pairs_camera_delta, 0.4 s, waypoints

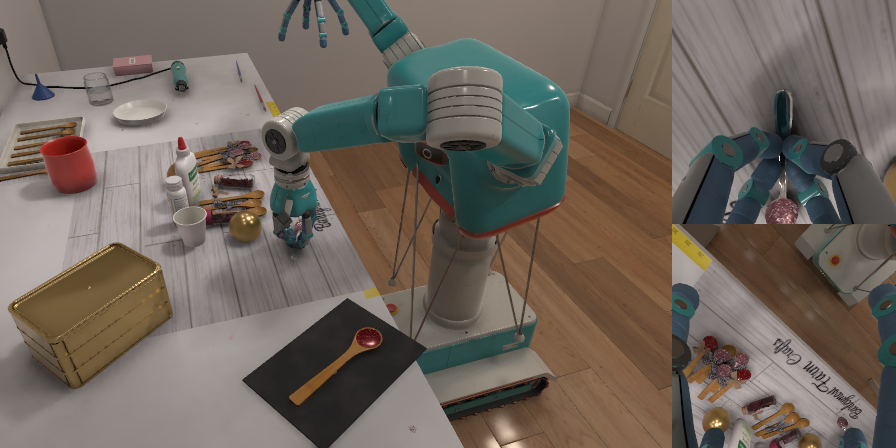R -48 -421 1150, 0 81 58, 30 56 -78, 126, tips 0 -73 123, 72 0 123, 0 72 123, -72 0 123. L -74 29 957, 0 81 59, -77 38 -52, 6, tips 0 8 124, 11 0 123, 0 -12 122, -11 0 122. Camera 599, 0 -81 -58

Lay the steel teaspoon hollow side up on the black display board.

R: position x=+0 y=+0 z=+0 | L: position x=+0 y=-7 z=-5 grip=-6 thumb thumb_x=+0 thumb_y=-7 thumb_z=-4 index index_x=-13 index_y=+0 index_z=-6 middle middle_x=+0 middle_y=+10 middle_z=-4 ring ring_x=+9 ring_y=+0 ring_z=-4
